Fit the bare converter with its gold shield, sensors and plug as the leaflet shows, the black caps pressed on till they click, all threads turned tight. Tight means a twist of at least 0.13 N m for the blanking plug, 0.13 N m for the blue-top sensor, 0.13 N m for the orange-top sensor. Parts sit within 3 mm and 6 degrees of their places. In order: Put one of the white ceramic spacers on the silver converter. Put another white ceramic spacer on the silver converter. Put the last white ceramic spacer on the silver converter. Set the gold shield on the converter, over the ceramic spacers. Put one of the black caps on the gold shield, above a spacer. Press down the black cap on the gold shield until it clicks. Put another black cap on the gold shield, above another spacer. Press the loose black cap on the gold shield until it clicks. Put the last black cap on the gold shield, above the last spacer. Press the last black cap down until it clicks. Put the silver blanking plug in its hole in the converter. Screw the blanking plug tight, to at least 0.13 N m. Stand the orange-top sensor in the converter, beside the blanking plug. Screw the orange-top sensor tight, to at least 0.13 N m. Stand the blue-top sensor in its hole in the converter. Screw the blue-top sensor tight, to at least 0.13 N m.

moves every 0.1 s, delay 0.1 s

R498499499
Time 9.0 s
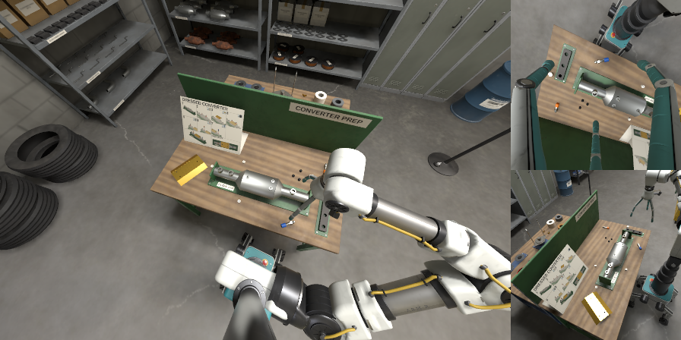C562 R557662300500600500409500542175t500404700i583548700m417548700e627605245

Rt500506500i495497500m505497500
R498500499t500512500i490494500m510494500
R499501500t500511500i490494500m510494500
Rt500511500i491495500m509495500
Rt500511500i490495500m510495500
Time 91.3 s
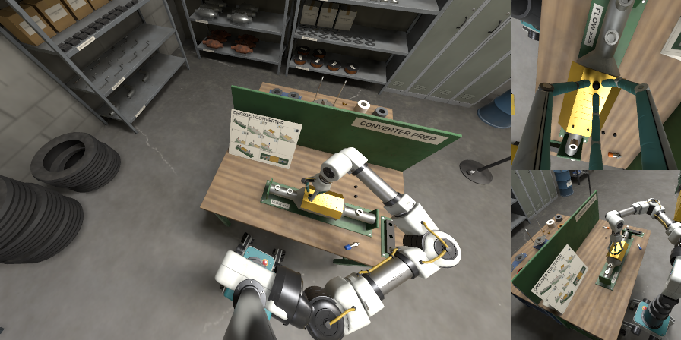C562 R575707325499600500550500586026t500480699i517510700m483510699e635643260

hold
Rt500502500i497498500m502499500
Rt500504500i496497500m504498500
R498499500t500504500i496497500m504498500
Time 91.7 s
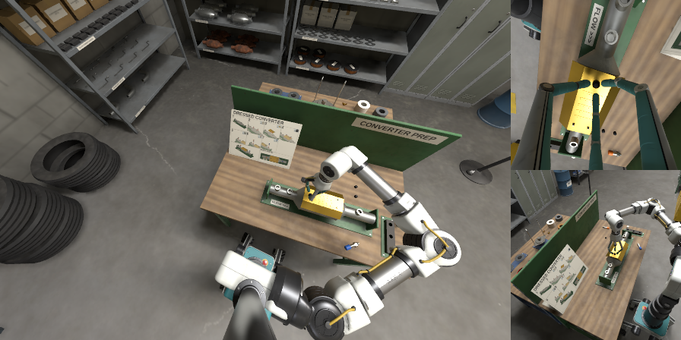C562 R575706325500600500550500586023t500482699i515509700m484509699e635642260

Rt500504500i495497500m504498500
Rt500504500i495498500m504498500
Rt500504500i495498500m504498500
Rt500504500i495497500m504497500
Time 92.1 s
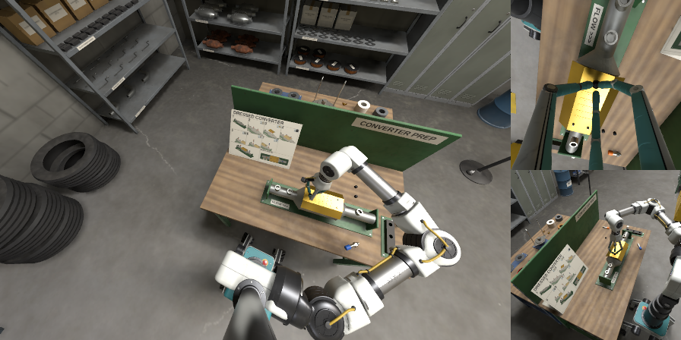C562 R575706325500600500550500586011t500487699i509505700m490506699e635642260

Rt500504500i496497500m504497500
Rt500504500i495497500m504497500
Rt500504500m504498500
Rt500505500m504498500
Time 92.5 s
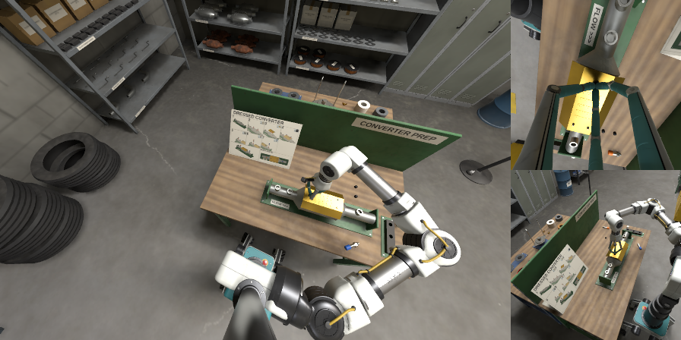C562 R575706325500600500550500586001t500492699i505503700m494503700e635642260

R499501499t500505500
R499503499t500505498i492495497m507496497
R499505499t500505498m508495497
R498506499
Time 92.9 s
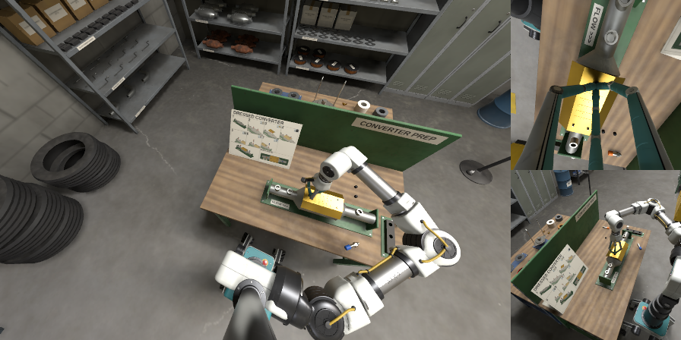C562 R575707325500600500550500586000t500494700i504503700m495503700e635642260

R499509499m508496497
R499512499t500505498i491495497
R499516499
R499518499
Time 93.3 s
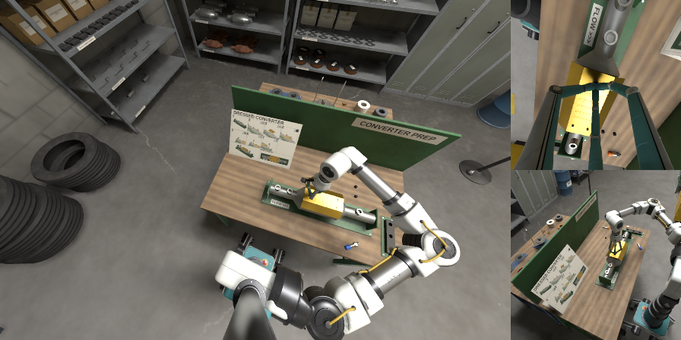C562 R575707326500600501551499586000t500494700i504503699m494503700e635643261

Rt500508497i488493496m512494496
hold
R500517499
hold
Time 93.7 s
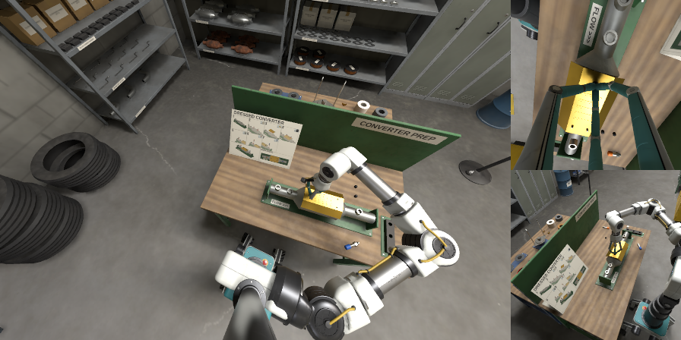C562 R576708327500600501551499586000t500494699i504502699m494503699e636643261

hold
R499512498t500506498i490494497m510495497
R499506498t500498499i500500499m502500499
R499501498t500489500i510506501m492506500
R499493498t500487501i513508502m489508501
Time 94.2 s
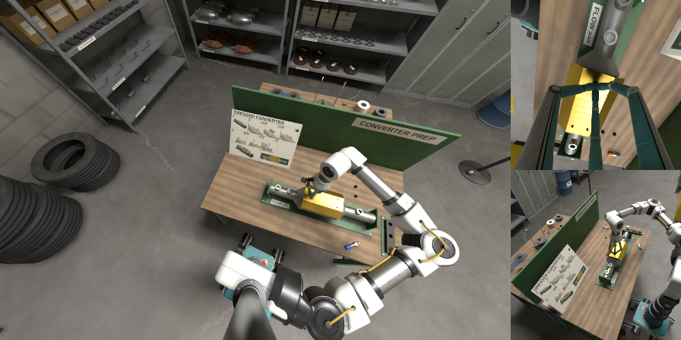C562 R576708326500600501551499586000t500493699i504502698m494502698e636643261

R502481500i515509503m490507501
R508473502500501500500i509505501
R523480507500502500500t500499500i502501500m499500500
R540495511500504500500i499499500
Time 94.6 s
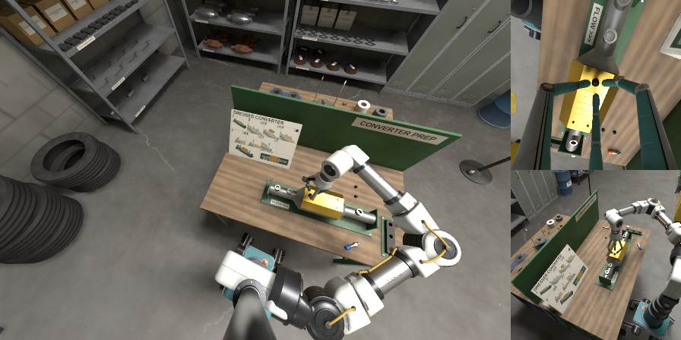C562 R576704326500600500551500586028t500481700i518511700m483510699e635641260

R554509515500505499500e510506480
R560516517500505499500
R561519518500505499500
R562520518501504499500
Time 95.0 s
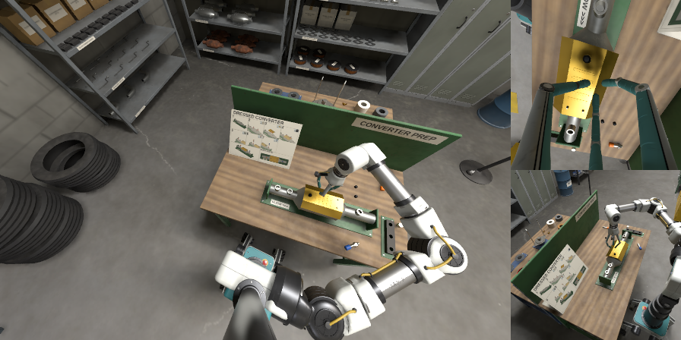C562 R592704330500600500555500584027t500480700i517510700m483510699e637642255

R562520518501505500500
R563520518501505500500
R562520518500505499500
R562519518500505499500
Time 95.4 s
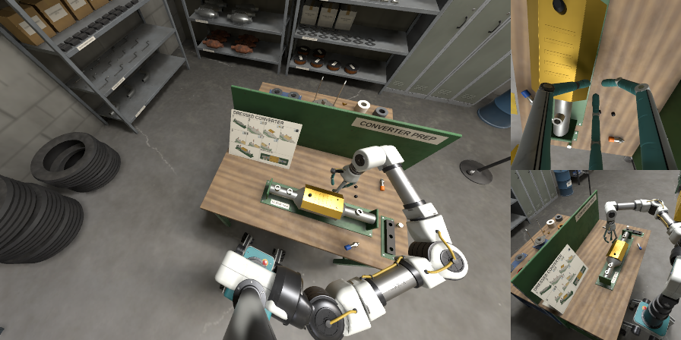C562 R612711336499600500559501581027t500480700i517510700m483510699e639646252

R562520518500505499500
R562519518501505499500
R562519519501504499500
R561520518501504499500
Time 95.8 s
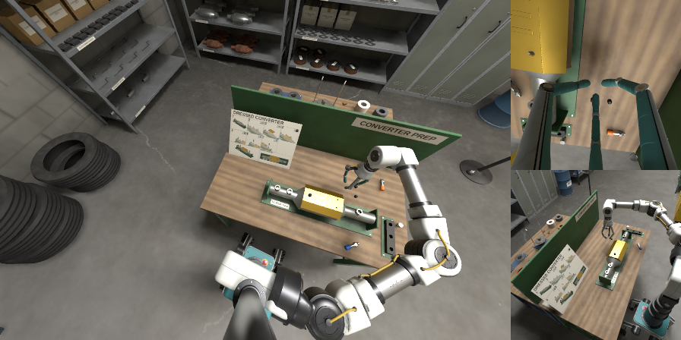C562 R633718342499600499564501577027t500480700i517510700m483510699e638650253

R557522517501505499500
R551524515501505499500
R537525510
R523524506
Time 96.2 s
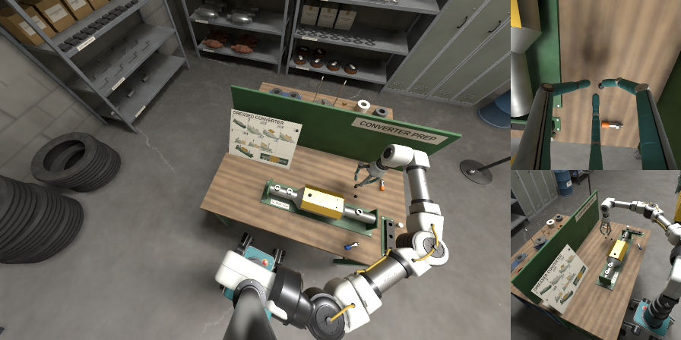C562 R653725348499600500568501574027t500480700i517510700m483510699e635653260

R511521503500501498500
R504515501
R500511500
R499507499
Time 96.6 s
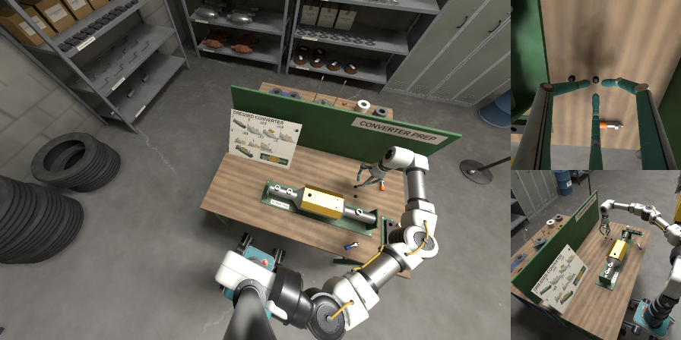C562 R659733350500600500569500573027t500480700i517510700m483510699e633656263

R498504499
hold
R498500499
R499500499
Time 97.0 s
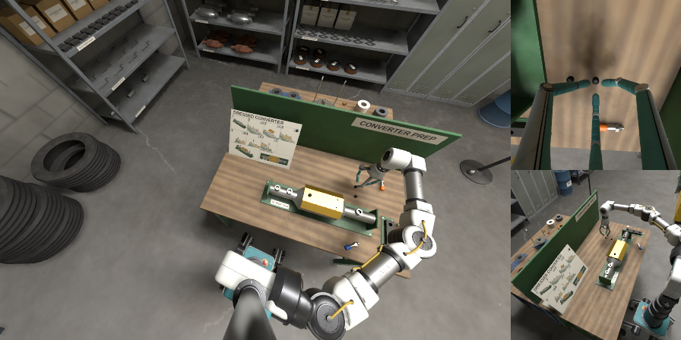C562 R659735350501600500569500572027t500480700i517510700m483510699e633657263

hold
hold
hold
R498508499
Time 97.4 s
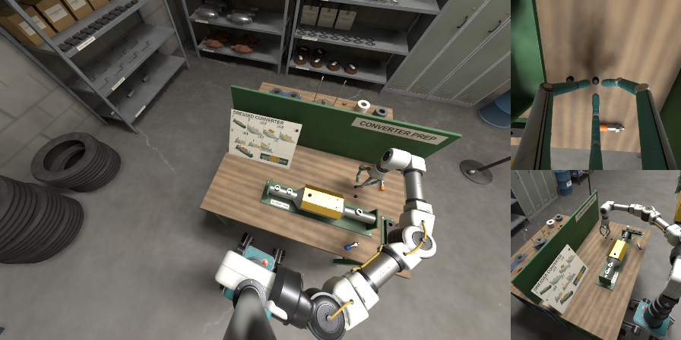C562 R659736350501600500569500572027t500480700i517510700m483510699e633657263

R498518499
R498524499
R499523499
R498517499
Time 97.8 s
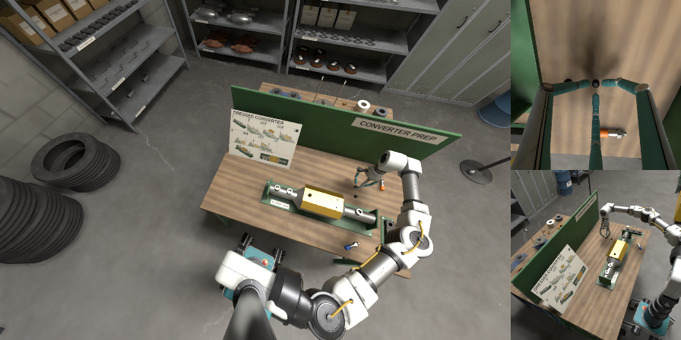C562 R659741349500600500569500572027t500480700i517510700m483510699e633660264

R498511499
R498506499
hold
hold
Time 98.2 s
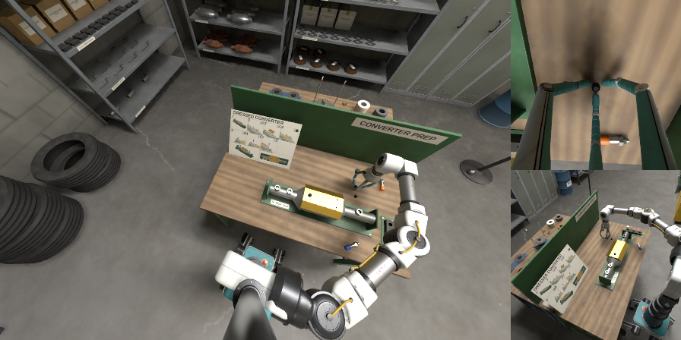C562 R659745350501600500569500572027t500480700i517510699m483510699e633662264

Rt500503500i498499500m502499500
Rt500506500i496497500m504498500
Rm504498500
Rt500506500i496498500m504498500
R499499499t500506500i496498500m504498500
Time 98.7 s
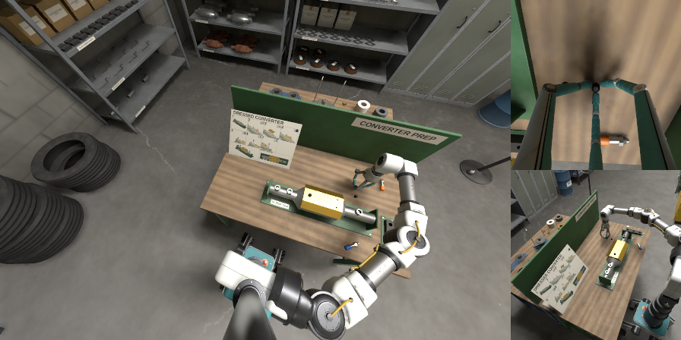C562 R659745350500600500569500572018t500486700i514508699m486508699e633662264

Rt500506500i496498500m504498500
Rt500503498i496498498m504497498
Rt500506497i490494496m509494496
Rt500510496i485492494m514491494
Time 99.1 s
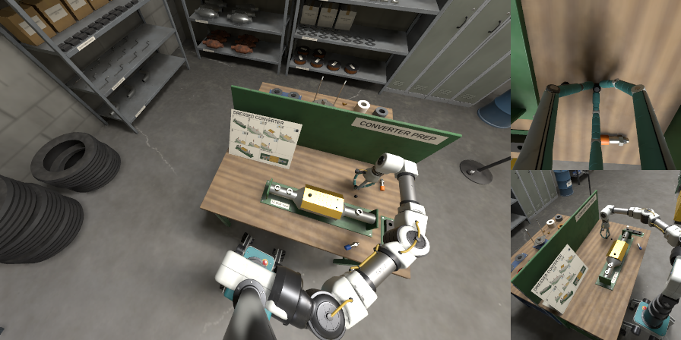C562 R659745350500600500569500572014t500489700i513507700m488508700e633662264

Rt500511496
Rm513493495
Ri487492495
hold
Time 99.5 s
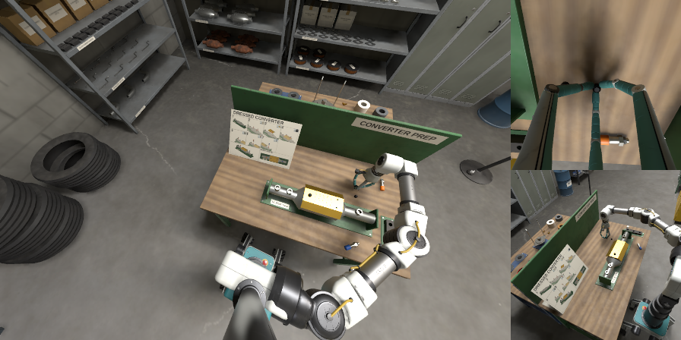C562 R659746350501600500569500572012t500490699i512507699m489506699e633662264

Rt500509497
hold
hold
R498484499
R495470497
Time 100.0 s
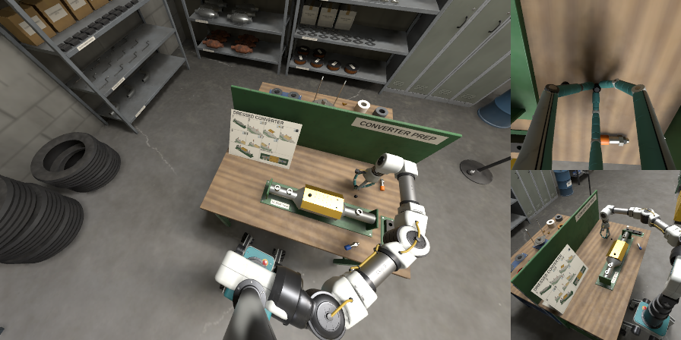C562 R659746350501600500569500572012t500490699i512507699m489506699e633662264

R483457490i486492494e509479485
R469453481e513477474
R457454473e516478465
R450457468e515483464
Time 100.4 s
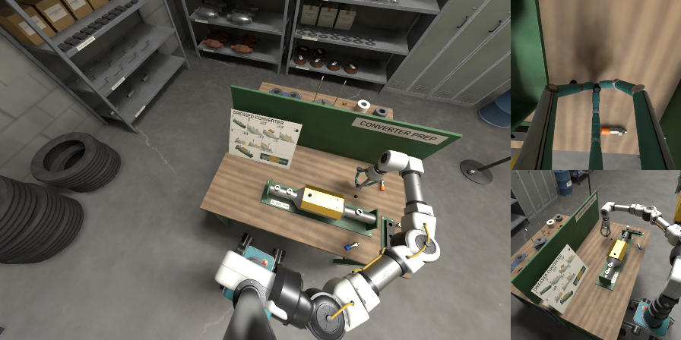C562 R655735347501600500569499572012t500490699i512507699m489506699e635656259

R446460466m514494495e513486465
R445460466e510487469
R445460466e507485474
R445460466
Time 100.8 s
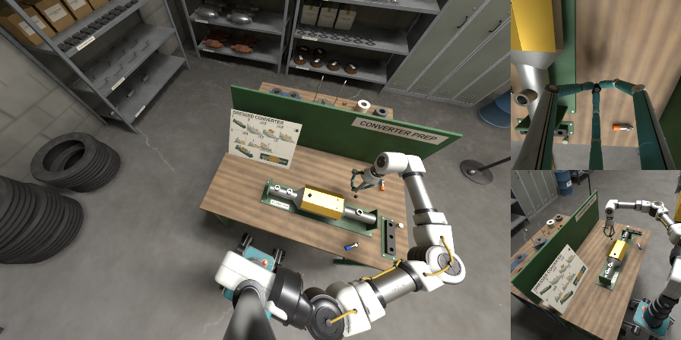C562 R638721337501600501569499572012t500490699i512507699m489507699e640650247

R445461466
R447463467
R454467471
R462473477
